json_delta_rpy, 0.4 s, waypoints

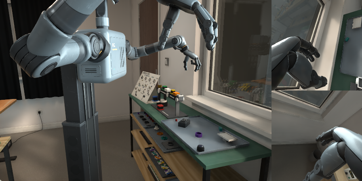R 457 -440 523, 0 0 -100, 98 -18 0, 96, tips 17 -13 122, 29 106 123, 6 107 125, -18 107 121. L 493 486 368, -3 11 -99, -96 27 6, 52, tips 17 -13 124, 27 -81 124, 6 -81 125, -13 -41 66. Base. Camera 465 -928 515, -26 94 -21, 97 26 -2

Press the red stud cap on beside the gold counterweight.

{"right": {"position": {"x": -0.8, "y": -0.4, "z": 0.6}, "rotation": {"roll": 0.1, "pitch": -0.1, "yaw": 0.0}, "thumb": {"thumb_x": -0.1, "thumb_y": 0.1, "thumb_z": 0.0}}, "left": {"position": {"x": 6.1, "y": -174.8, "z": -7.2}, "rotation": {"roll": -5.6, "pitch": -1.3, "yaw": -3.6}, "grip": 0.55, "thumb": {"thumb_x": 0.1, "thumb_y": 0.0, "thumb_z": 0.0}, "index": {"index_x": 0.1, "index_y": 0.1, "index_z": 0.0}, "middle": {"middle_x": 0.0, "middle_y": -0.6, "middle_z": -0.8}, "ring": {"ring_x": -0.2, "ring_y": -0.3, "ring_z": -0.1}}}
